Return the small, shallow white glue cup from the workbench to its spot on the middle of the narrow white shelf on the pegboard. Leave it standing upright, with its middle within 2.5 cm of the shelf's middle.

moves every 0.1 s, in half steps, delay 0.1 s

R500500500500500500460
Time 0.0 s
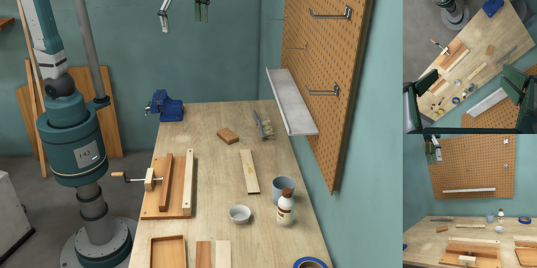C533 R477598591500600500572500569164e323523641

R502510487499498498460
R506528466498494494460
R509546443497490490500
R513558426494486487460
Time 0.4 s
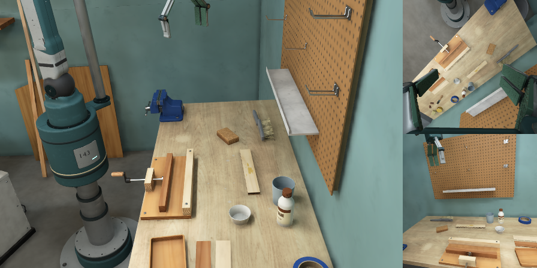C533 R477602586503600499570499572156e323523641

R515564419493486485464
R517566418491486484500
R516568416490486485500
R515568419490486485500
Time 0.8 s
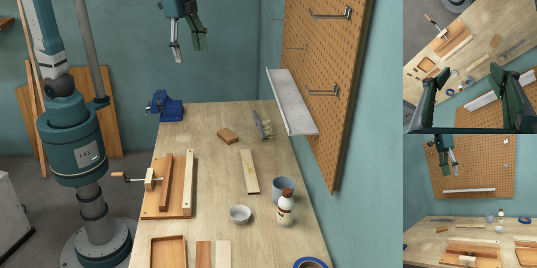C533 R481617568514599497561494579110e325523639

R517568421490486485500
R517570421490486485500
R519572421490486485500
R517570421490486485500
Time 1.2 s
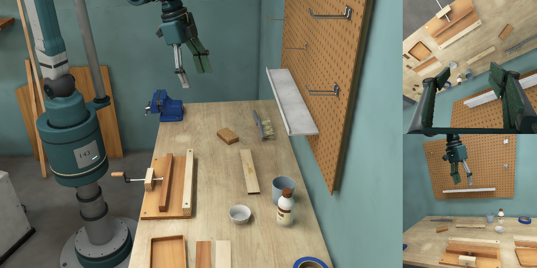C533 R485633550525597494550492586110e331523636

R516570423490486485500
R518574425490486485500
R519574426490486485500
R520576428491486486500
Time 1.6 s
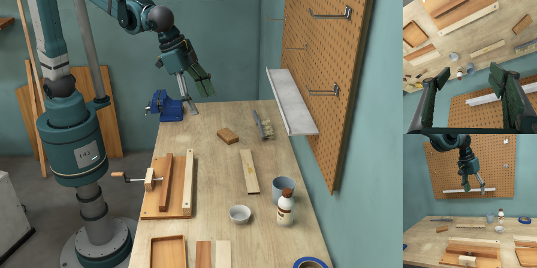C533 R489650533537593493539492592110e339524629

R519578429493486485500
R520578431493486485500
R521578432491486486500
R523582434491486486500
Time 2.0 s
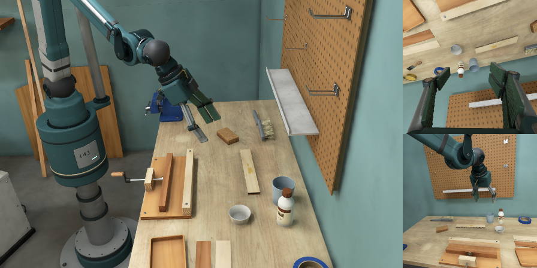C533 R494667517549587494527492596110e350527617

R521584438491486486500
R522584442492486488500
R524586445492486488500
R526590450494486487500
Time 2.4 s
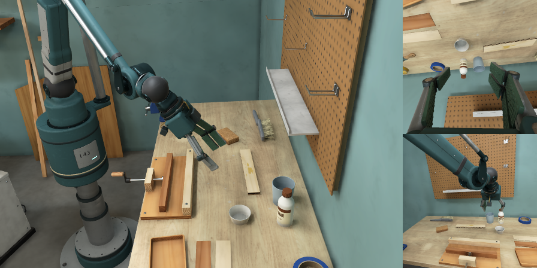C533 R499687504559581495515495599110e363534600

R526592457494486487500
R527594461492486488500
R527586470494490492500
R523576481497494497500
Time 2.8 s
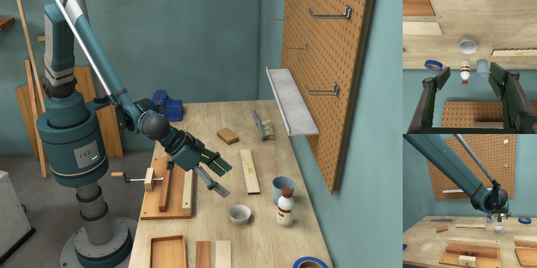C533 R505707494568573498503500600110e376546582

R519560492
R515546496
R509528498
hold
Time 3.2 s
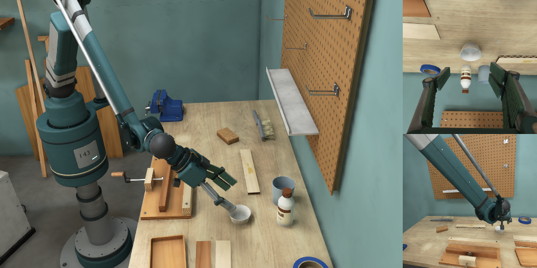C533 R509720492569572499501500600110e384555572

hold
hold
R503504500501500502492
R514520501
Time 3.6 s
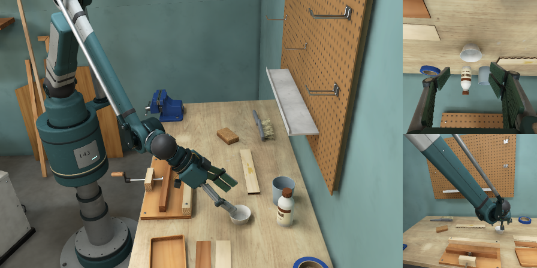C533 R510721492568573499502500600110e385556572

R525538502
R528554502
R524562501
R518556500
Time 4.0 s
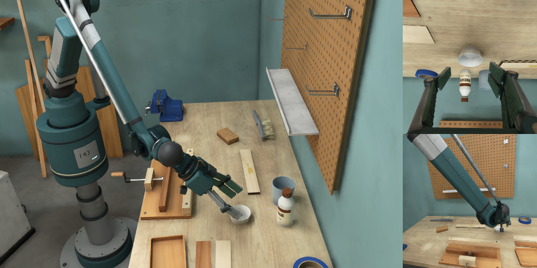C533 R515730492568573499502500600103e391561568

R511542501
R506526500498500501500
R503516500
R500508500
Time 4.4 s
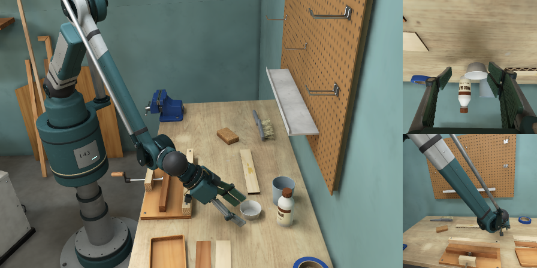C533 R517739492569573499502500600102e396568564

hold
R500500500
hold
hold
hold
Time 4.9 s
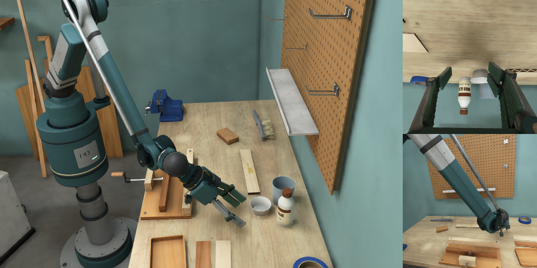C533 R517739492568573499502500600102e397569564

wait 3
R520490512
R543484526
R561490535
R568498537
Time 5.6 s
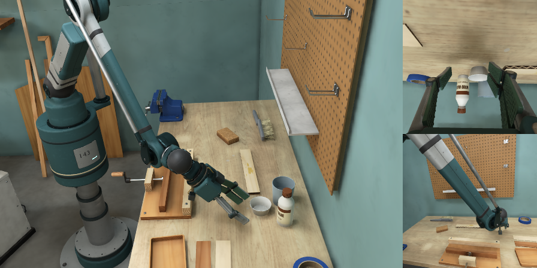C533 R522738495568573499501500600102e398568566

R560506531
R542510519
R528510508
R519506504
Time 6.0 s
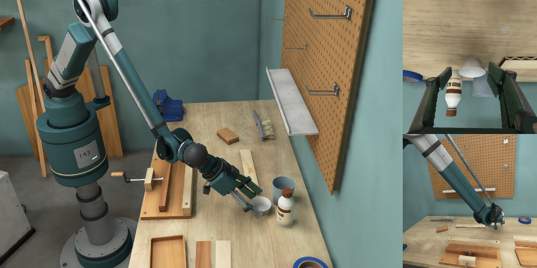C533 R534739502568574499502500600102e405571570

hold
hold
R499500498
hold
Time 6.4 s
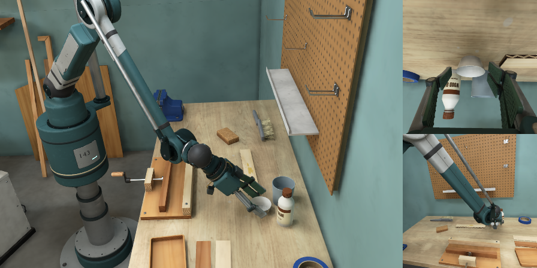C533 R537739502568573499502500600102e406572570

R500500500500500500469
hold
hold
hold
hold
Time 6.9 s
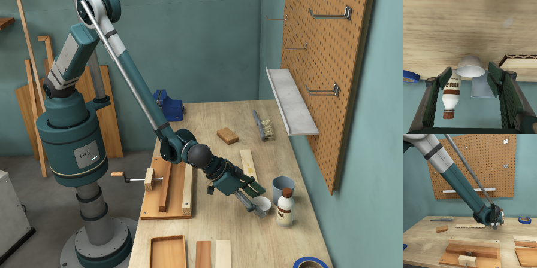C533 R537739502568573499502500600102e406572570

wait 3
R500500500500500500493
hold
hold
R497484503
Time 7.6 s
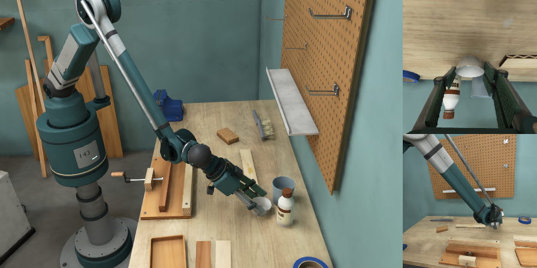C533 R537739502568573499502500600077e406572570

R491464505
R486442512
R486428514502500499504
R485416523
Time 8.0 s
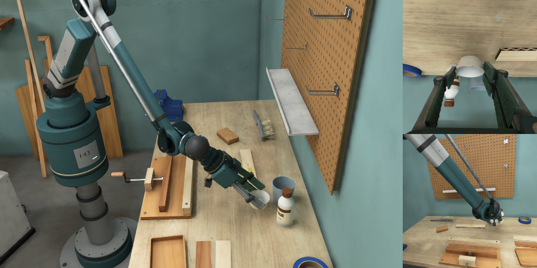C533 R535730504568574499502500600077e402566573

R486410527
R487404532
R490404535
R493406538
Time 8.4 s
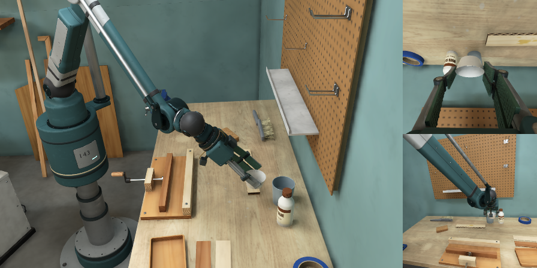C533 R532709510567574499502500600077e392553583

R495408541
R498408544
R499408545
R503410547
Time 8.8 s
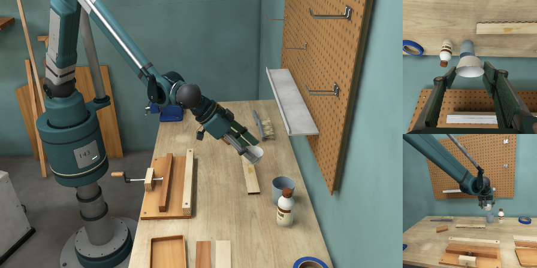C533 R530688519567574499502500600077e380542596

R506412550
R509414550
R511414553
R518416558
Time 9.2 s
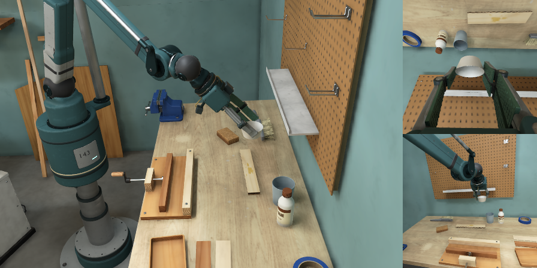C533 R531668530567574499502500600077e369534608

R522420557
R530424561
R537430563
R547438565
